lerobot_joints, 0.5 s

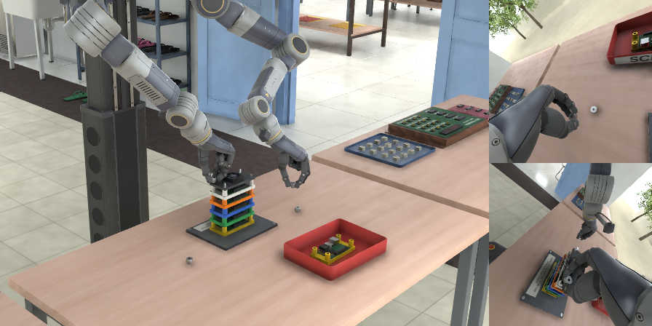R joints 30 93 -136 101 -48 12 120, 366 -51 961, 0 0 -100, 4 100 0, 9, tips 15 33 124, 23 57 125, 6 57 124, -10 43 56, -22 42 51. L joints 55 54 -127 99 9 -83 120, 405 223 874, 0 0 -100, -72 -69 0, 9, tips 15 -35 124, 24 -59 125, 7 -60 125, -10 -43 56, -22 -42 51. Torso joints 733. Base. Camera 1613 -1261 1686, -64 68 -37, 72 69 1
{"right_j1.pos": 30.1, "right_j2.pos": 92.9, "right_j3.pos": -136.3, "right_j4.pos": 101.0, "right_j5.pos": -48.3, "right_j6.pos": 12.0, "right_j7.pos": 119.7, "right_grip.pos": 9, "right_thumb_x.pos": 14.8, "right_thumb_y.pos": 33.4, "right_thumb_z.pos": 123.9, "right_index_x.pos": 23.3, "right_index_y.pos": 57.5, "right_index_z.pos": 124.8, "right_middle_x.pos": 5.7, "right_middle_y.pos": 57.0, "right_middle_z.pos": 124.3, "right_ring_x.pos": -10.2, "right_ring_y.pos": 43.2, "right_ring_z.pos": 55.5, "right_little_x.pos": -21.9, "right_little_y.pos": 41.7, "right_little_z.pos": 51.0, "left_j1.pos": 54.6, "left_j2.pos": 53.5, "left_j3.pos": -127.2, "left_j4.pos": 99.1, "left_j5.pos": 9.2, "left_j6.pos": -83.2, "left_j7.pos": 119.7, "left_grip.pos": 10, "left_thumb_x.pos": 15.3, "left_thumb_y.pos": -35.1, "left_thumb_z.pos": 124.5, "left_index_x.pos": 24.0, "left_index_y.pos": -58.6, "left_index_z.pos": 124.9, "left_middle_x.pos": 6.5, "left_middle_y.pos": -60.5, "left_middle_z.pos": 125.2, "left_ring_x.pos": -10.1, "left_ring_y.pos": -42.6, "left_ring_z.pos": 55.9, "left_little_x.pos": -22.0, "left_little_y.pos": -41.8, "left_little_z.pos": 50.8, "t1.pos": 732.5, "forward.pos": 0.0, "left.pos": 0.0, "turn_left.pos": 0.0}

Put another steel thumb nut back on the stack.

{"right_j1.pos": 22.9, "right_j2.pos": 98.8, "right_j3.pos": -145.8, "right_j4.pos": 105.7, "right_j5.pos": -41.8, "right_j6.pos": -5.0, "right_j7.pos": 129.1, "right_grip.pos": 0, "right_thumb_x.pos": 15.6, "right_thumb_y.pos": 44.3, "right_thumb_z.pos": 120.5, "right_index_x.pos": 22.0, "right_index_y.pos": 51.8, "right_index_z.pos": 122.9, "right_middle_x.pos": 5.7, "right_middle_y.pos": 53.1, "right_middle_z.pos": 122.3, "right_ring_x.pos": -10.5, "right_ring_y.pos": 42.7, "right_ring_z.pos": 55.6, "right_little_x.pos": -21.4, "right_little_y.pos": 41.5, "right_little_z.pos": 51.3, "left_j1.pos": 56.2, "left_j2.pos": 56.0, "left_j3.pos": -125.8, "left_j4.pos": 100.4, "left_j5.pos": 11.1, "left_j6.pos": -82.4, "left_j7.pos": 117.4, "left_grip.pos": 0, "left_thumb_x.pos": 16.3, "left_thumb_y.pos": -47.9, "left_thumb_z.pos": 120.5, "left_index_x.pos": 23.0, "left_index_y.pos": -53.7, "left_index_z.pos": 123.2, "left_middle_x.pos": 5.4, "left_middle_y.pos": -53.6, "left_middle_z.pos": 123.0, "left_ring_x.pos": -10.2, "left_ring_y.pos": -43.1, "left_ring_z.pos": 55.7, "left_little_x.pos": -21.6, "left_little_y.pos": -41.9, "left_little_z.pos": 50.5, "t1.pos": 732.5, "forward.pos": 0.1, "left.pos": -0.1, "turn_left.pos": 0.0}
